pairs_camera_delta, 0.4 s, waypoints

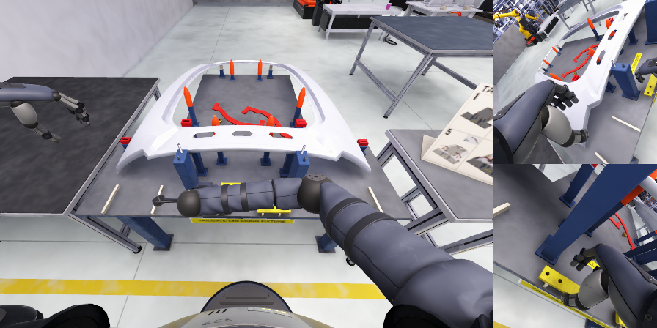R -156 145 678, -1 64 77, 1 -77 64, 52, tips 15 13 125, 24 80 126, 6 80 126, -10 40 66, -21 39 60. L -439 -88 446, 5 59 81, -57 68 -46, 52, tips 15 -13 124, 21 -80 126, 4 -81 125, -12 -81 122, -27 -83 109. Base. Head 0 50. Camera 688, 0 -64 -77

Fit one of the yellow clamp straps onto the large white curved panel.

R: position x=+0 y=+29 z=+34 rotation rx=-0.5 ry=+0.0 rz=+0.0 thumb thumb_x=+0 thumb_y=+0 thumb_z=+0 index index_x=+0 index_y=+0 index_z=+0 middle middle_x=+0 middle_y=+1 middle_z=+0 ring ring_x=+0 ring_y=+0 ring_z=+1 little little_x=+1 little_y=+0 little_z=+0 | L: position x=+0 y=+0 z=+0 grip=-1 thumb thumb_x=+0 thumb_y=-1 thumb_z=+0 index index_x=+0 index_y=+0 index_z=+0 middle middle_x=+0 middle_y=+0 middle_z=+0 ring ring_x=+0 ring_y=+0 ring_z=+0 little little_x=+0 little_y=+0 little_z=+0 | base forward=+0 left=+0 turn_left=+0.0
